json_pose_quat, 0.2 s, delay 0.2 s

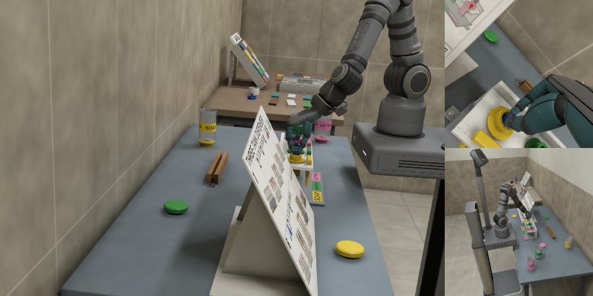R 380 227 135, 0 0 -100, 100 -9 0, 0, tips 13 31 105, 13 49 106, 6 37 57. Base. Camera 531 1601 539, 3 -96 -29, -100 -5 6
{"arm": {"position": [0.380, 0.227, 0.135], "rotation": [0.001, -0.738, -0.675, -0.001], "gripper": 0.000, "thumb": [0.013, 0.031, 0.105], "index": [0.013, 0.049, 0.106], "middle": [0.006, 0.037, 0.057]}, "base": [0.000, 0.000, 0.000]}

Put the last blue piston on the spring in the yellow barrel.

{"arm": {"position": [0.380, 0.226, 0.134], "gripper": 0.001, "thumb": [0.013, 0.029, 0.105], "index": [0.013, 0.051, 0.106], "middle": [0.006, 0.037, 0.058]}}
